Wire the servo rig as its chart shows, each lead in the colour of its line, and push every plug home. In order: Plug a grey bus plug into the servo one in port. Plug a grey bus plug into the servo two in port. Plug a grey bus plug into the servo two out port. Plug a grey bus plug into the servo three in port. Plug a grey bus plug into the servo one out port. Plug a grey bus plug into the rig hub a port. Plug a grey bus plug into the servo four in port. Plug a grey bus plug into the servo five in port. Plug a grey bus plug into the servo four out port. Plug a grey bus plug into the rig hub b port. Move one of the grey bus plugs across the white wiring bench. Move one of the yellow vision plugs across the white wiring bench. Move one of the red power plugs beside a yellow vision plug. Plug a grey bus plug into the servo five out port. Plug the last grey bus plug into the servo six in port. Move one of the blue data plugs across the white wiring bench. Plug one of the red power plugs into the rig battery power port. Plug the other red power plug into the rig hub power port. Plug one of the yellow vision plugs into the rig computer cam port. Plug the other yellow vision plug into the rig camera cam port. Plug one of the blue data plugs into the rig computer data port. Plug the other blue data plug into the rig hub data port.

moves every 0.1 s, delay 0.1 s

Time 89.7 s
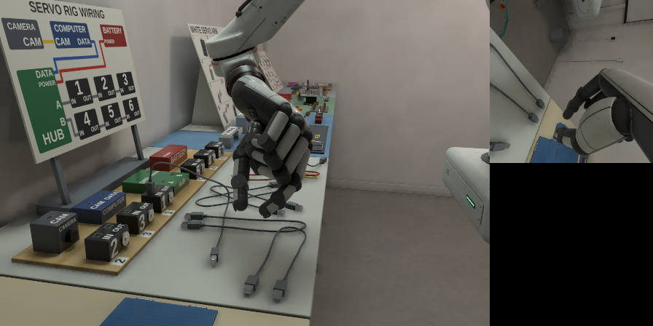C516 R507559394471569434592502461003t530545677i530586678m508553598r486552585l470552580e569440436

R501529499494489501500
R501521501496493501500
R501510502498497501500
R501503501
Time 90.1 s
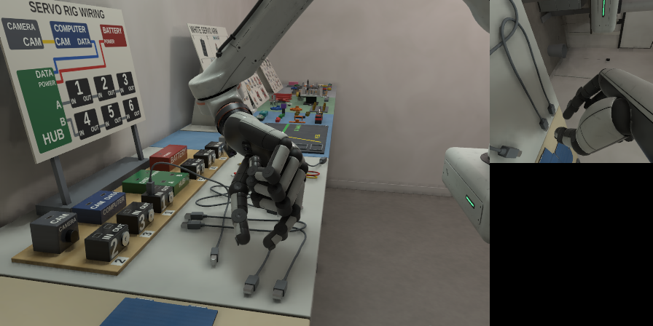C516 R508569393479564426596501473003t530545677i530586678m508553598r486552585l470552580e560449437

hold
hold
R500506497496500501500
R499514493492500502500
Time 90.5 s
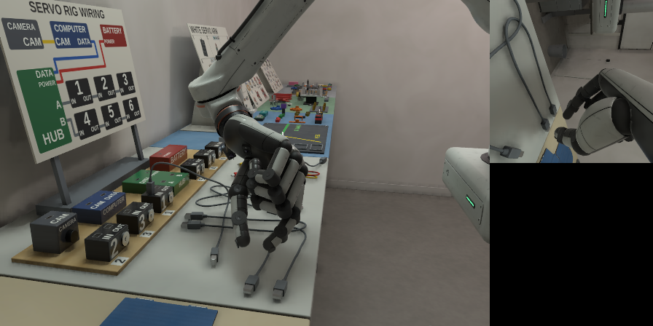C516 R507570392478562425596501473003t530545677i530586678m508553598r486552585l470552580e559450437

R499519491490500503500
R499519492490500504500
R500519495493501503500
R501517498497501501500
